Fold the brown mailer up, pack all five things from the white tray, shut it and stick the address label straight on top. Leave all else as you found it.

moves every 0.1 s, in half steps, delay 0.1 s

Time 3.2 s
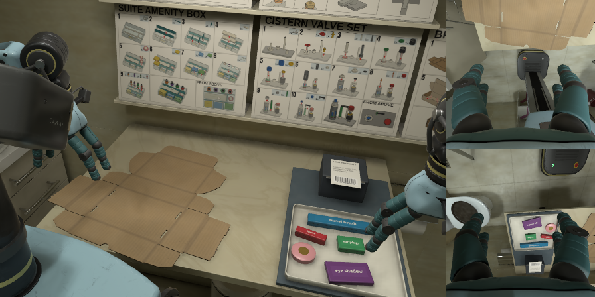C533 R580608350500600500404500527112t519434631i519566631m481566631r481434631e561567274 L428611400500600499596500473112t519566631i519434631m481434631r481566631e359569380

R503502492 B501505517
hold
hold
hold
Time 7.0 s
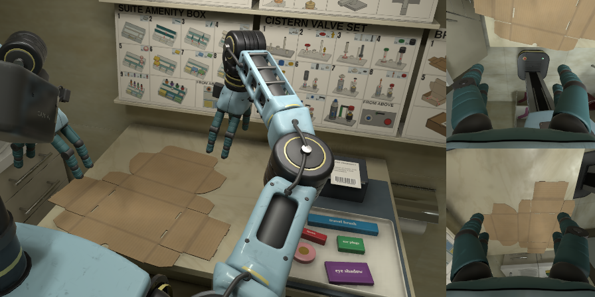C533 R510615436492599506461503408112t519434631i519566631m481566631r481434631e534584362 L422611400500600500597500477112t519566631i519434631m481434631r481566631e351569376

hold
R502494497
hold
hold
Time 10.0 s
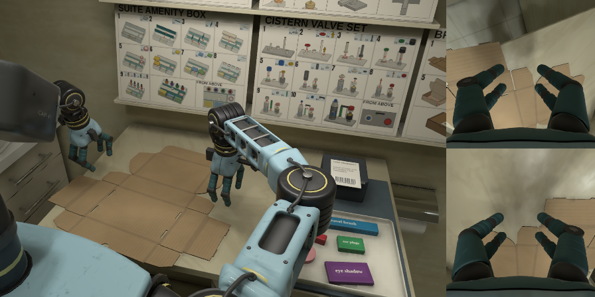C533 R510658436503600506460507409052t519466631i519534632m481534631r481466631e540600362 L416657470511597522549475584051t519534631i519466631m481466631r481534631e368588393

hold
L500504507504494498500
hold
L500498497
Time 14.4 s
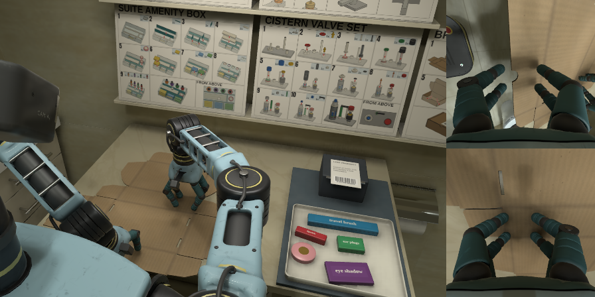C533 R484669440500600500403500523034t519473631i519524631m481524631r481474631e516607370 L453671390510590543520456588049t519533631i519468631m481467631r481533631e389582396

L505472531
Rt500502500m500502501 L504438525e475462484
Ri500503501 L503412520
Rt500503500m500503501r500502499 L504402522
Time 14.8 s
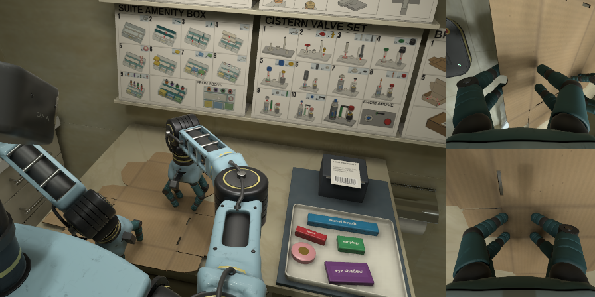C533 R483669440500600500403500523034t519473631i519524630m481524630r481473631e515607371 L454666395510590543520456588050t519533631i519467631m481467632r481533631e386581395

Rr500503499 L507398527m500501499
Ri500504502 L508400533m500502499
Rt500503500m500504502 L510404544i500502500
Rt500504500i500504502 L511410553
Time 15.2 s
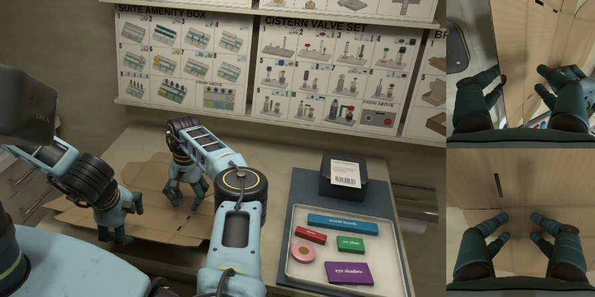C533 R484669440500600500403500523034t519473631i519524630m481524631r481473631e515608371 L455649400510590543520456588050t519533631i519466631m481467631r481533631e380573391

Ri500505502r500504500 L511420553i500502500m500502500e489476485
Rt500504499 L509440541i500502500
R496514499m500505501 L501488508
Ri500505502r500504499 L493536475i500502500m500502500
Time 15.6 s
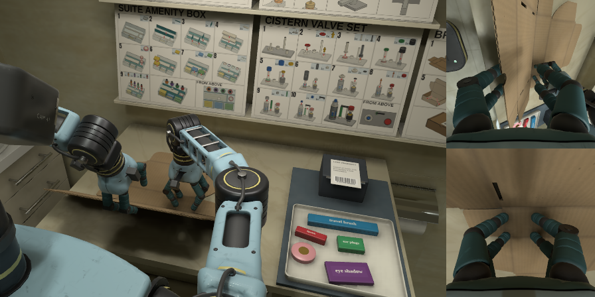C533 R484669440499600500403499523034t519474631i519524631m481524631r481474631e515608371 L457636408510590542520456588050t519533631i519467631m481467631r481533631e377569388

L488572452
R496510499i500506502 L486584445i500502500m500502500
R496492499t500504499m500505501 L488590452
R497470500r500504499 L490590463
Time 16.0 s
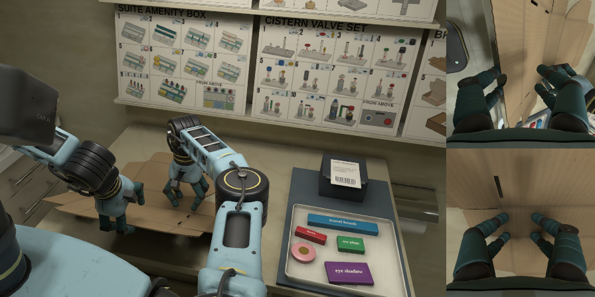C533 R484669440499600500403499523034t519474631i519525631m481525631r481474631e515608371 L455648400510590543520456587049t519533631i519468631m481468631r481533631e379571390

R506450499m500503500 L493590473i500501500e533532519
R522438496t500499500i500499499m500498499r500499500 L494586474i500499500m500499500e536532519
R554440497t500497501i500496499r500498501 L496580475m500499500
R579448503t500493501i500501499m500502500r500493501 L496568475t500495500i500505500m500505500r500495500
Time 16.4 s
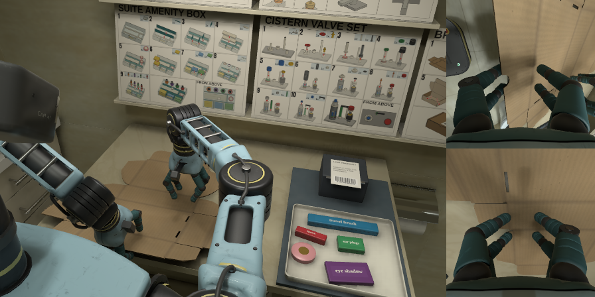C533 R485661441500600500403500522035t519477630i519529632m481528631r481477630e517604371 L453663396510590543520456588048t519533631i519469631m481468631r481533631e384577393

R579462510503504510500i500502499m500503500 L494544471i500505500m500505500
R563476516508510520500r500495500 L491512464t500495500i500505500m500505500r500495500
R544486517512514528500t500498500 L494466471t500495500i500505500m500505500r500495500
R533492519515518533500 L501436486t500495500i500505500m500505500r500495500
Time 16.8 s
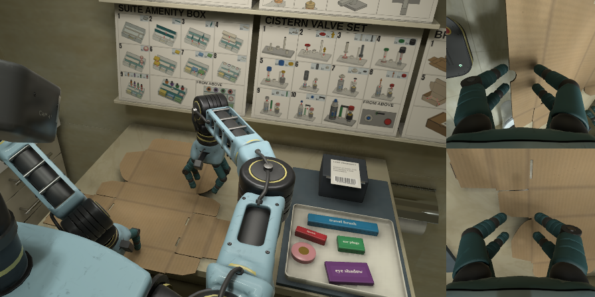C533 R498655443493600503404492526043t519471631i519530631m481530631r481471631e525601369 L453670391510590543520456588039t519528631i519473631m481473631r481528631e388581395

R528496520516518536500 L511440505506500499500t500495500i500505500m500505500r500495500
R525498523517520537500 L520462520511500498500t500495500i500505500m500505500r500495500e509478491
R525498523517520537500 L529484531517500497500t500495500i500505500m500505500r500495500e525488496
R527498524517520537500 L534496535518500496500t500495500i500505500m500505500r500495500e533498499
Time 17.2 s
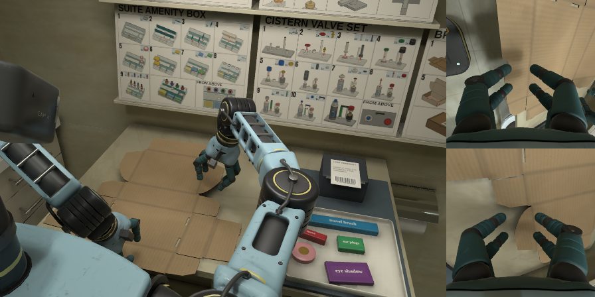C533 R502654448473595514411469534044t519470631i519530631m481530631r481470631e533604365 L455661392511588546520453586026t519521631i519479631m481479631r481522631e387577394

R526498522517518537500 L535502537518500496500t500495500i500505500m500505500r500495500e536504501
R526500522517518537500 L535504537518500496500t500495500i500505500m500505500r500495500
R525502520517520537500 L535504537518500496500t500495500i500505500m500505500r500495500
R523504519517520537500 L536506536519500494500t500495500i500505500m500505500r500495500
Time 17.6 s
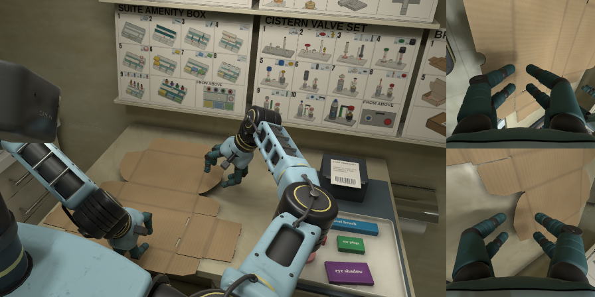C533 R506654452455585527425447540044t519470631i519530631m481530631r481470631e540609361 L461661399512582555519443580014t519515631i519485631m481484631r481517631e393577394

R520512517515516531500 L535506537519500494500t500495500i500505500m500505500r500495500
R512524514512512524500 L535504537519500494500t500495500i500505500m500505500r500495500
R499544509 L533504536518500496500t500495500i500505500m500505500r500495500
R489556505503504507500 L531504535518500496500t500495500i500505500m500505500r500495500
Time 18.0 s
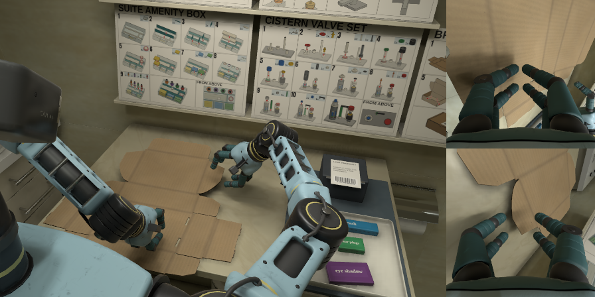C533 R509657456444573538439432541044t519470631i519530631m481530631r481470631e544615358 L468662406514576564517435574002t519509631i519490631m481490631r481511631e399579394

R487544501 L522502524t500496500i500505500m500505500r500495500
L509500511507500497500t500499500i500502500m500501500r500499500
Lt500496498i500507497m500506498r500494498
Lt500495498
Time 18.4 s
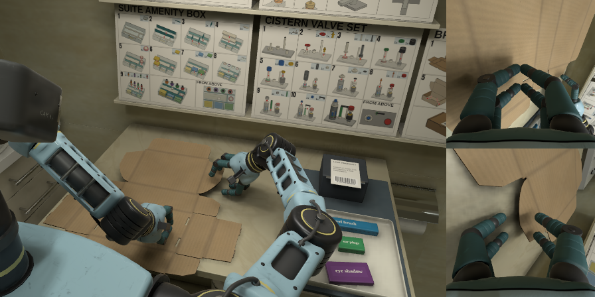C533 R508663457443572539441430541044t519470631i519530631m481530631r481470631e543619358 L471663410515571569516430569000t519506632i519493632m481493631r481508631e403581394

Li500507497
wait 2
R496498499
Lt500497498i500506497
hold
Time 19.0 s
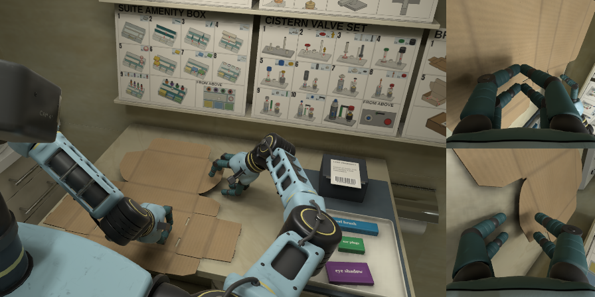C533 R508663457443572539441431541044t519470631i519530631m481530631r481470631e543619358 L471663410516571569516429569000t519505631i519493632m481494631r481507631e403581394

hold
Li500505498
Lm500504498r500496498
Lt500497499
R487498501 L495506496
R469500505 L494520495e507508500
R454502509501502498500 L494534495500502500500i500504498m500504498
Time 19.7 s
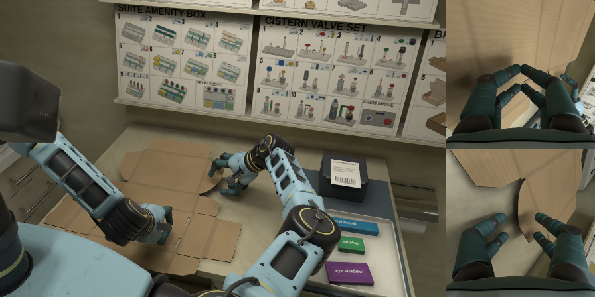C533 R507663457443572539441431541044t519470631i519530631m481530631r481470631e542619358 L471663410516571569515429569000t519506631i519493631m481494631r481507631e403581394

R446504510 L492540497
R454498509507496500500t500501500i500499500m500499500r500501500 L492534497500502500500t500498499
R470488503517484500500
R487478501528474503500
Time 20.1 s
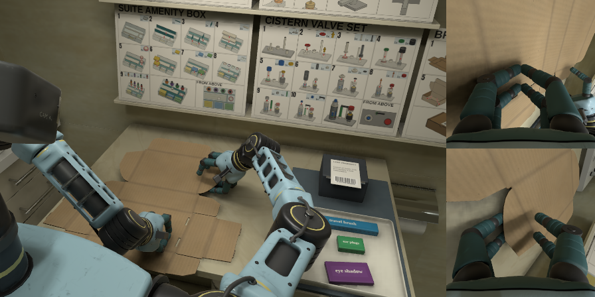C533 R499664459443571540440430539043t519470631i519530631m481530631r481470631e539619360 L470669410516571569516429569000t519507631i519495630m481495630r481508631e405584394

R494474498533468502500 Li500501499m500502499
R496476495533468502500t500502500 Lm500501499
R493480485535468503500 Lt500497498r500495497
R492484477536468504500
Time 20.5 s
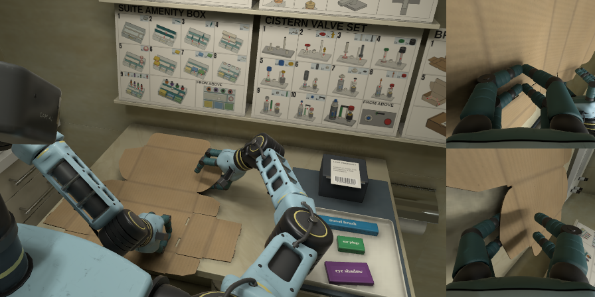C533 R498660459434563542436424514043t519470631i519529631m481530631r481471631e539621359 L470669410516571569516429569000t519508631i519496629m481497629r481509631e405584395

R490486470536468504500 Li500499500r500495498
R489488467535470506500t500502499 Lm500500499r500495498
R487490466535470506500 Lt500497499m500499500
R486490465535468506500 Lr500495498
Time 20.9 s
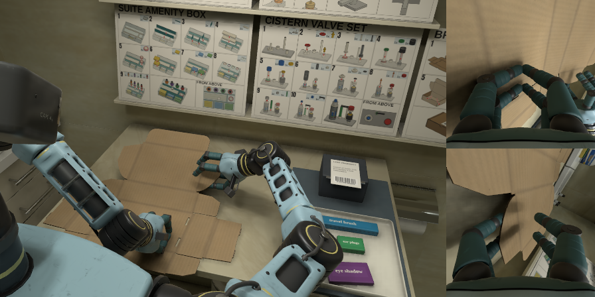C533 R496657454425552541438423485041t519472631i519529631m481529631r481470631e543625355 L470669410516571569516429569000t519508631i519496629m481497629r481509631e405584395

R486490465535468506500r500501500 Lt500498499
R487490466535468506500t499498500i500502500m500502500r500498500 Lr500496498
R487490466535468506500t499497500 Li500498500
R487488466535466503500
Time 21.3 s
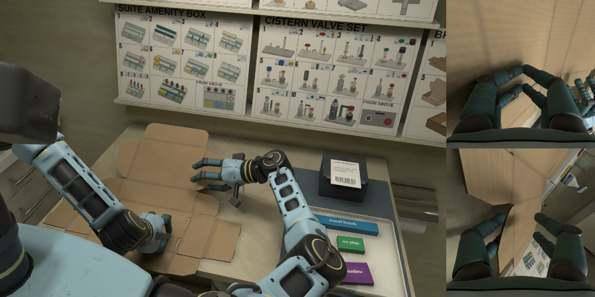C533 R494656448416541536446427457043t518470631i519530631m481530631r481469631e545630352 L470669410516571569516429569000t519509631i519496629m481496629r481509631e405584395

R489484467533466502500t500498500
R489484467533466499500 Lt500498499
R491484469533466499500r500503499
R489486467534466497500t501498500i500503500m500502500r500502499
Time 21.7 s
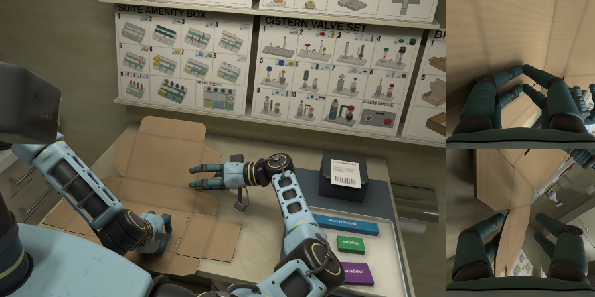C533 R493653443410534526458438434047t518468631i519531631m481531631r481465631e544632352 L470669410516571569517429569000t519509630i519496628m481497628r481509631e404584395

R489488467534464497500
R490494466532464496500t501498501m500502500r500504500 Li500497501
R489500465532464494500t500500501r500506500 Lt500499500
R490502463530464492500t500501500r500508500
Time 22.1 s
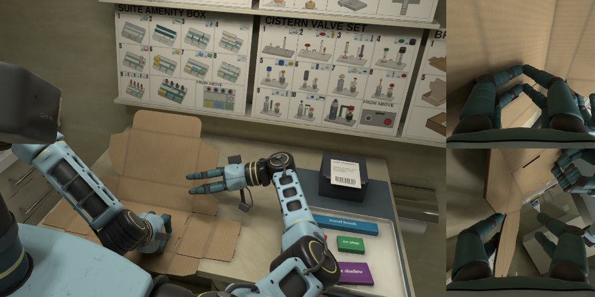C533 R492652437406531513473454415052t519465631i519533631m481533631r481462631e542632353 L470669410516571569517429569000t519509630i519496628m481497628r481509631e404584395

R488504462531464491500r500509500
R490506463531464491500t500498500i500503500m500503500r500507500 Lt500498499r500496498
R490510466530464490500t500498500 Lm500499500
R492514470529464487500i500502500
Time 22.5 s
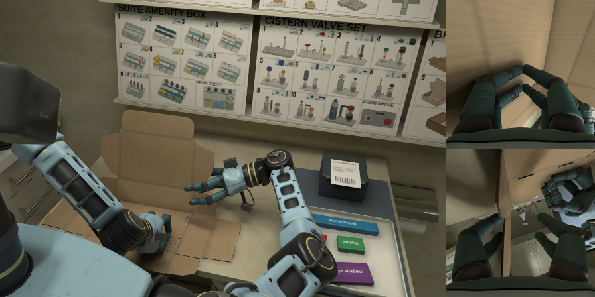C533 R490653431406535500490473404054t519465631i519535631m481534631r481464631e541631354 L470669410516571569517429569000t519509630i519496628m481497628r481509631e404584395

R494516471529464484500 Lr500497499
R493518473527466483500t500498500i500503500m500503500r500502500
R494520474527466480500 Lm500499501
R495520476525466479500
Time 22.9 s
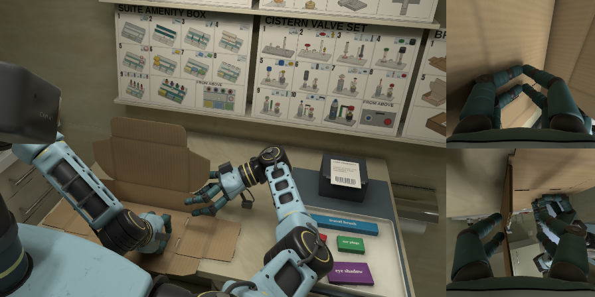C533 R490656426411544487509490401057t519463631i519537631m481537631r481463631e540629356 L470669410516571569516429569000t519509630i519496628m481496628r481509630e405584395

R495520479526466477500i500501500
R499520482526466474500t500497500i500503500m500503500r500501500
R500518483524468473500
R502516484523468472500r500501500
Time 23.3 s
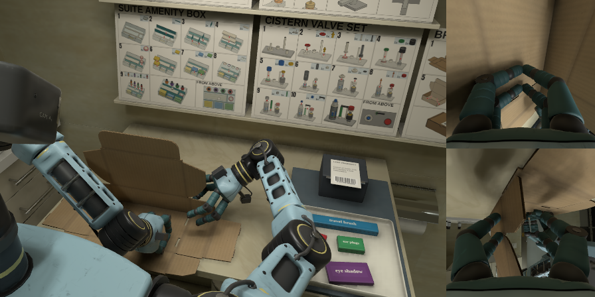C533 R490660423422558479528503404062t519461631i519539631m481539631r481460631e539627358 L470669410516571569517429569000t519509630i519496628m481496628r481509631e405584395

R502512484522468469500r500502500
R502508484521470468500t500497500i500503500m500503500r500500499
R502508484522470466500r500501500
R502506484522470466500t500498500r500501500
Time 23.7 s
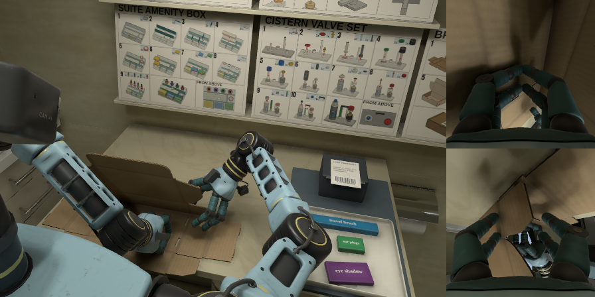C533 R491662420437574475546509412067t519458631i519541631m481541631r481457630e539624359 L470669410516571569516429569000t519509630i519496628m481496628r481509631e405584395

R502506484520472465500
R501506486520472465500t500499500i500501500m500501500r500502501
R499508484519474467500m500501500r500503501
R499506487517478473500r500504501
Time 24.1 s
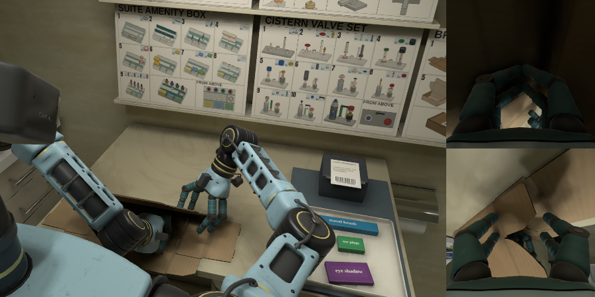C533 R492663418458588476563509422070t519457631i519543631m481543631r481454631e540621359 L470669410516571569516429569000t519509630i519496628m481496628r481509631e405584395

Rr500505501
Rr500507501
R496504495500496497500r500509501
Rr500511501
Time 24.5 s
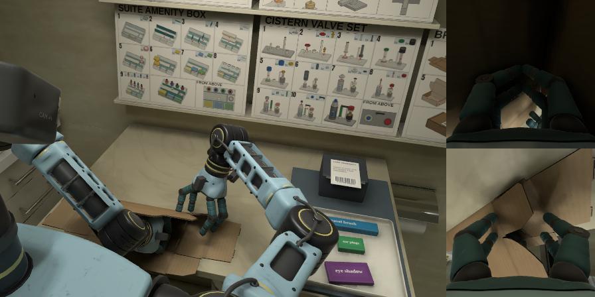C533 R493664417468592480568508427070t519456631i519543631m481543631r481451630e541619359 L470669410516571569517429569000t519509630i519496628m481497628r481509631e404584395

Rr500512501
R496504499493504507500t500503500i500498500m500497500r500509501
R495500504483518520500r500507501
R495498511475528534500t500505500i500495500m500495500r500507501
R495494514471536543500i500496500
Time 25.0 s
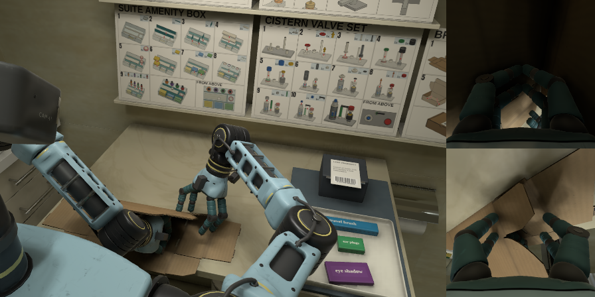C533 R492663418463590478566509425067t519458631i519542631m481542631r481453631e541620359 L470669410516571569516429569000t519509630i519496628m481496628r481509631e404584395

R494492515470540545500t499500500i500499500m500499500r500501500
R493490517470542545500t500504500i500493500m500493500r500508500
R493488517469542542500t500505499i500492499m500492499r500509500
R494482518466544540500t500506499i500491499m500491499r500510500
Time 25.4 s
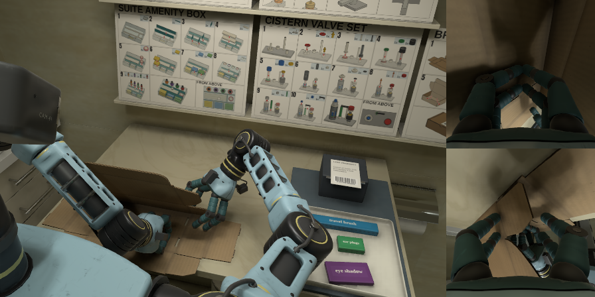C533 R491662420436573475545508411061t518461631i519538631m481538631r481457631e539624359 L470669410516571569517429569000t519509630i519496628m481497628r481509631e404584395

R496476519466546537500t500507499i500491499m500492499r500511499
R498472520464546533500t500507499i500492499m500492499r500510499
R500470524463546530500t500499501i500503501m500504501r500503500
R502472528461548526500i500506501m500506501
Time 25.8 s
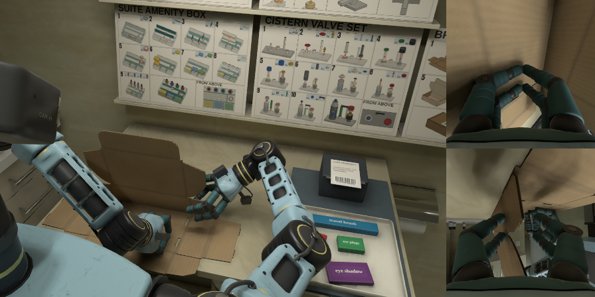C533 R490658424416551482518496402041t519470630i519528630m481528630r481467631e539627357 L470669410516571569517429569000t519509630i519496628m481496628r481509631e404584395

R503472534462550522500i500505501m500505501
R503476537461550516500t500499500m500502500
R523478529466542510500t500501500 L494492495497500500500t500502500i500494502m500495501r500499499
R560486516475530507500t500501500 L488472489494500501500t500513502i500483504m500484503r500511501
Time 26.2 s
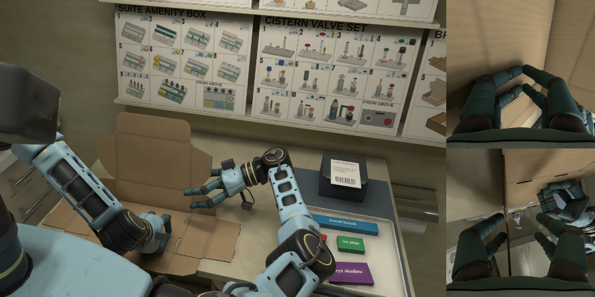C533 R490653430407537498492474404049t519467631i519532631m481532631r481467631e541630355 L470669410516571569517429569000t519509630i519496628m481496628r481509631e404584395

R589488503485518504500 L483462483492500501500t500525501i500471503m500472503r500523501
R602490492490512503500 L482468480490500503500t500525501i500472502m500473502r500525501
R585492485502502494500t500512500i500488500m500488500r500512500 L486482478489500502500t500515499i500482500m500482500r500517500
R554496477517488483500 L486492478488500503500t500505499r500508499
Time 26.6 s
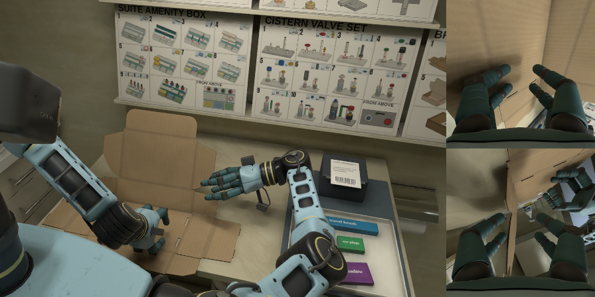C533 R503651433406534507479462410048t519468631i519532631m481533631r481467631e545628352 L468665407516574565517433572042t519531632i519472631m481474632r481527632e400581394

R523496472532476469500t500507500i500492500m500492500r500508500 L488498476489500502500r500502500e492492497
R502498467540468462500t500509497i500487496m500487496r500513496 L486498475490500503500t500499500i500497500m500499500
R491498461543464457500t500502500i500497500m500497500r500503500 L487498473490500503500t500498500i500499500r500499500
R485500459545462456500t500508497i500488496m500488496r500512496 L487498473490500503500
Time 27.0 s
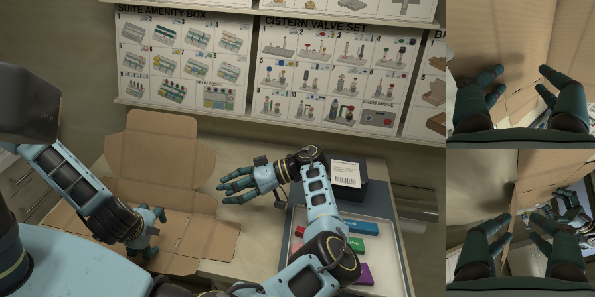C533 R510651429412546504484478404024t519480631i519520631m481521631r481479631e550626350 L466664404515578560518438576053t519536631i519466631m481466631r481534631e398579394

R481500461546462457500t500498501i500502501m500502501r500498501 L486500475489498502500i500501500m500501500
R479502465546462457500i500504501 L486500475489498502500t500499500
R474504468546462457500i500506502r500495502 L486500475489500502500r500499500
R467506474546462457500m500503501 L487498473490500503500i500501500
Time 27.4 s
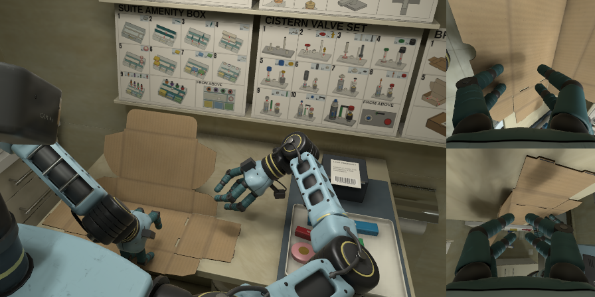C533 R508651422426567502504507400018t519482630i519516630m481517630r481483630e555624345 L464664399513582555519443580052t519534631i519466631m481467631r481534631e397579394

R451512482545464459500 L487498473490500503500t500499500i500502500m500501500
R428522494543464457500 L486498472490500503500
R408530507542464459500 L486498475489500502500i500501500
R394534520544464460500 L486500475489500502500
